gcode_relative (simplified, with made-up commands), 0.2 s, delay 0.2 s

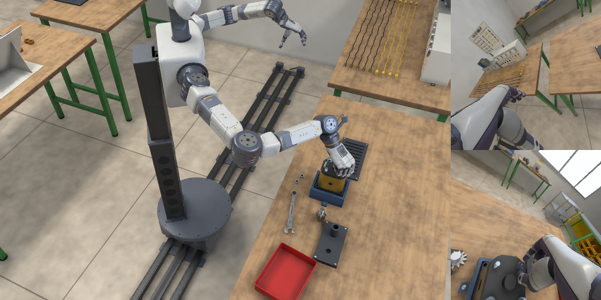R 582 -530 181, 1 1 -100, 52 -85 0, 11, tips 15 28 124, 15 66 125, 7 42 72, -10 40 65, -21 39 60. L 590 205 298, 0 0 -100, -100 0 0, 96, tips 15 12 123, 21 -106 124, 4 -106 125, -13 -107 122, -28 -104 102. Base. Camera 9 -1438 1372, 9 68 -73, 99 -17 -3

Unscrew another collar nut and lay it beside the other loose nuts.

T1 G91 G1 X0.0 Y0.0 Z0.0 A0.0 B-0.1 C-17.8 S5.4
T1 M100 (thumb) -0.1 2.1 0.0
T1 M100 (index) 0.1 -2.3 0.0
T1 M100 (middle) 0.0 0.9 0.9
